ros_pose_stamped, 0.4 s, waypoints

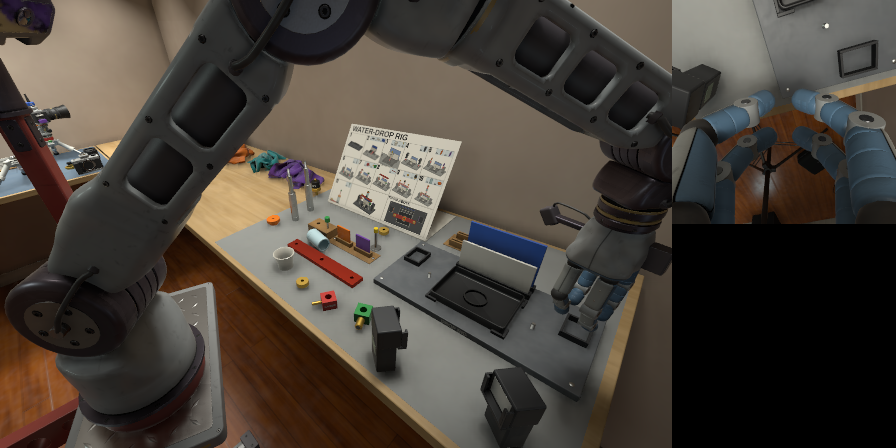R 924 -232 935, 3 0 -100, 99 15 3, 13, tips 18 -14 146, 18 15 147, -18 15 147, -18 -14 147. Base. Camera 492 -398 1291, 29 81 -52, 93 -37 -6
pose: {position: {x: 0.9236, y: -0.2319, z: 0.9351}, orientation: {x: 0.654, y: 0.757, z: 0.009, w: 0.013}}
gripper: {position: 0.0130}
thumb: {thumb_x: 0.0184, thumb_y: -0.0145, thumb_z: 0.1462}
index: {index_x: 0.0184, index_y: 0.0145, index_z: 0.1465}
middle: {middle_x: -0.0184, middle_y: 0.0149, middle_z: 0.1470}
ring: {ring_x: -0.0184, ring_y: -0.0144, ring_z: 0.1468}
base: {forward: 0.0000, left: 0.0000, turn_left: 0.000}

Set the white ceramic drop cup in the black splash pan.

pose: {position: {x: 0.9241, y: -0.2313, z: 0.9346}, orientation: {x: 0.654, y: 0.757, z: 0.007, w: 0.013}}
gripper: {position: 0.0127}
thumb: {thumb_x: 0.0184, thumb_y: -0.0145, thumb_z: 0.1461}
index: {index_x: 0.0184, index_y: 0.0142, index_z: 0.1469}
middle: {middle_x: -0.0184, middle_y: 0.0148, middle_z: 0.1470}
ring: {ring_x: -0.0184, ring_y: -0.0145, ring_z: 0.1469}
base: {forward: 0.0017, left: 0.0007, turn_left: 0.004}
